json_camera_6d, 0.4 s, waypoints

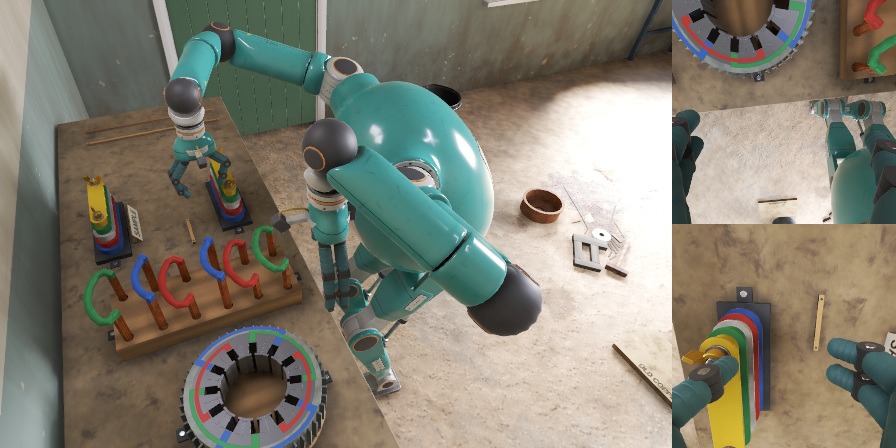R -316 -91 1089, -3 72 69, -88 32 -36, 68, tips 0 -44 141, 12 41 142, -12 41 142. L -16 68 752, -3 71 70, -25 -68 69, 126, tips 0 75 145, 12 -74 147, -12 -74 147. Base. Camera 846, 3 -71 -70
{"right": {"position": [-0.316, -0.091, 1.089], "rotation": [0.483, 0.619, -0.620, -0.875, 0.318, -0.365], "gripper": 0.068, "thumb": [0.000, -0.044, 0.141], "index": [0.012, 0.041, 0.142], "middle": [-0.012, 0.041, 0.142]}, "left": {"position": [-0.016, 0.068, 0.752], "rotation": [-0.969, 0.149, -0.198, -0.245, -0.684, 0.687], "gripper": 0.126, "thumb": [0.000, 0.075, 0.145], "index": [0.012, -0.074, 0.147], "middle": [-0.012, -0.074, 0.147]}, "base": [0.000, 0.000, 0.000]}

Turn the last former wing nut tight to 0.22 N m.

{"right": {"position": [-0.296, -0.106, 1.107], "rotation": [0.611, 0.569, -0.550, -0.791, 0.410, -0.454], "gripper": 0.064, "thumb": [0.000, -0.041, 0.141], "index": [0.012, 0.041, 0.142], "middle": [-0.012, 0.041, 0.143]}, "left": {"position": [-0.016, 0.067, 0.753], "rotation": [-0.969, 0.149, -0.198, -0.246, -0.684, 0.687], "gripper": 0.126, "thumb": [0.000, 0.075, 0.145], "index": [0.012, -0.074, 0.147], "middle": [-0.012, -0.074, 0.147]}, "base": [0.000, 0.000, -0.001]}
